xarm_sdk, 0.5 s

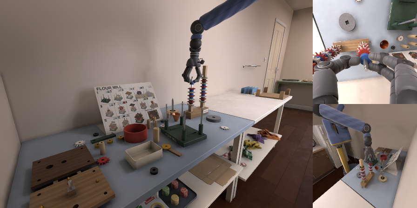R 151 -940 264, 5 2 -100, 95 29 6, 18, tips 0 -22 159, 15 18 160, -15 19 160. Base. Camera 608 9 376, -19 -95 -25, -98 20 -1
arm.set_servo_cartesian([151.5, -940.3, 263.9, 176.8, -0.1, 107.2])
arm.set_gripper_position(101)
arm.move_thumb(0.0, -22.3, 158.8)
arm.move_index(15.2, 18.0, 159.9)
arm.move_middle(-15.2, 18.5, 159.9)
base.move(0.0, 0.0, 0.0)

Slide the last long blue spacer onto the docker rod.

arm.set_servo_cartesian([151.5, -940.6, 240.5, 176.8, 0.1, 107.1])
arm.set_gripper_position(88)
arm.move_thumb(0.0, -20.8, 158.3)
arm.move_index(15.2, 17.0, 159.9)
arm.move_middle(-15.2, 17.5, 158.9)
